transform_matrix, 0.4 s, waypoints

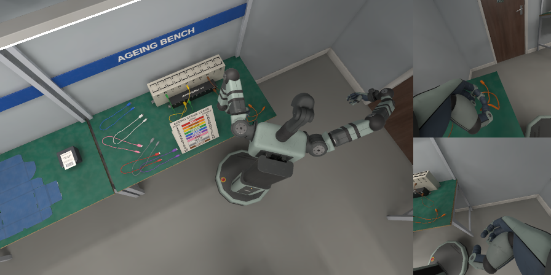R 447 -432 1146, -53 60 -60, 82 18 -54, 10, tips 14 23 91, 14 55 91, 6 37 62, -8 34 56. L 294 155 929, -24 -39 -89, -86 51 0, 0, tips 15 -30 91, 17 -41 91, 6 -38 53, -8 -36 47. Base. Camera -414 322 2523, 30 4 -95, 22 -97 2
right matrix: 0.218 0.820 -0.529 0.447 0.777 0.183 0.603 -0.432 0.591 -0.542 -0.597 1.146; gripper: 0.010; thumb: 0.014 0.023 0.091; index: 0.014 0.055 0.091; middle: 0.006 0.037 0.062; ring: -0.008 0.034 0.056
left matrix: -0.454 -0.859 -0.237 0.294 -0.766 0.512 -0.389 0.155 0.455 0.005 -0.891 0.929; gripper: 0.000; thumb: 0.015 -0.030 0.091; index: 0.017 -0.041 0.091; middle: 0.006 -0.038 0.053; ring: -0.008 -0.036 0.047
base: 0.000 0.000 0.000

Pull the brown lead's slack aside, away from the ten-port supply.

right matrix: 0.217 0.820 -0.529 0.447 0.777 0.183 0.602 -0.432 0.591 -0.542 -0.597 1.146; thumb: 0.014 0.022 0.091; middle: 0.006 0.036 0.062
left matrix: -0.455 -0.858 -0.237 0.336 -0.766 0.513 -0.388 0.158 0.455 0.005 -0.891 1.041; thumb: 0.015 -0.036 0.088; index: 0.017 -0.035 0.087; middle: 0.006 -0.037 0.053; ring: -0.008 -0.035 0.048
